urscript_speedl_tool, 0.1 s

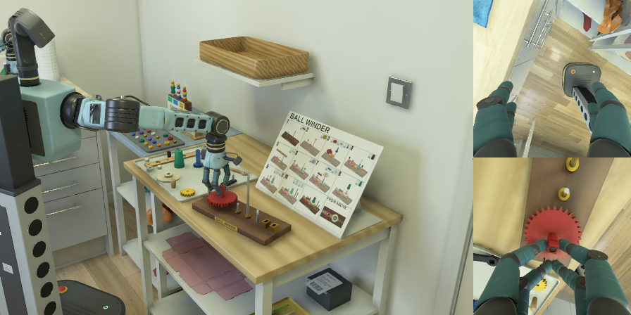R -64 738 1456, 0 100 0, -48 0 -88, 12, tips 19 -13 131, 19 15 131, -19 5 130, -19 -6 130. L -891 573 2002, 0 100 0, 89 0 -46, 112, tips 19 66 131, 19 -66 131, -19 -66 131, -19 66 131. Base. Camera 1620, 0 40 92, 100 0 0

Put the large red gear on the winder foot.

speedl(in_tool([0.000, 0.000, 0.015, 0.00, 0.00, 0.00]), a=5) # right
rq_move(255) # right
set_thumb([0.000, 0.000, 0.000]) # right
set_index([0.000, 0.000, 0.000]) # right
set_middle([0.000, 0.000, 0.000]) # right
set_ring([0.000, 0.000, 0.000]) # right
speedl(in_tool([0.000, 0.000, 0.000, 0.00, 0.00, 0.00]), a=5) # left
rq_move(0) # left
set_thumb([0.000, 0.000, 0.000]) # left
set_index([0.000, 0.000, 0.000]) # left
set_middle([0.000, 0.000, 0.000]) # left
set_ring([0.000, 0.000, 0.000]) # left
set_base([0.000, 0.000, 0.00])
